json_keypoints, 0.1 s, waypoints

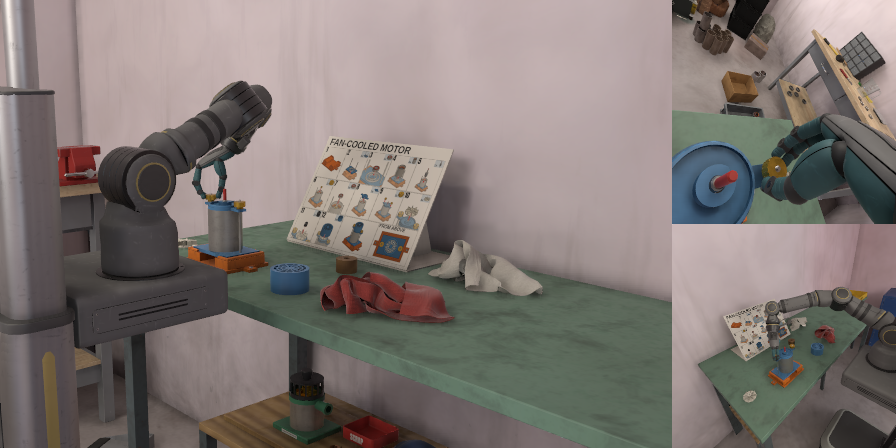R 433 333 157, 1 -2 -100, -65 76 -2, 21, tips 13 23 105, 20 56 105, 6 56 106. Base. Camera -620 -1223 463, 67 72 -20, 73 -68 1
{"arm": {"points": [431.8, 334.9, 276.5, 446.7, 317.3, 157.0, 420.2, 348.1, 156.1], "thumb": [12.7, 22.8, 104.6], "index": [19.8, 55.6, 105.3], "middle": [5.7, 56.4, 105.7]}, "base": [0.0, 0.0, 0.000]}

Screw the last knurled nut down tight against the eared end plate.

{"arm": {"points": [433.9, 336.1, 276.5, 433.7, 321.1, 156.9, 433.6, 344.6, 156.3], "thumb": [14.3, 35.6, 101.1], "index": [19.3, 50.7, 104.3], "middle": [4.7, 48.7, 103.3]}, "base": [-0.7, 0.2, 0.001]}
